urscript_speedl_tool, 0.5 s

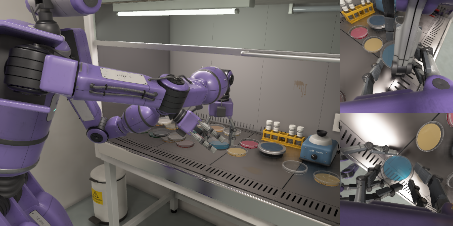R 196 455 1097, -1 100 0, 99 1 -10, 88. L 177 471 1101, 78 62 -8, 10 -25 -96, 77. Camera 566, 0 30 95, 100 0 0

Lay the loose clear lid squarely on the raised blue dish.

speedl(in_tool([0.002, 0.003, 0.018, 0.00, 0.00, 0.00]), a=5) # right
rq_move(92) # right
speedl(in_tool([0.000, 0.000, 0.000, 0.00, 0.00, 0.00]), a=5) # left
rq_move(114) # left
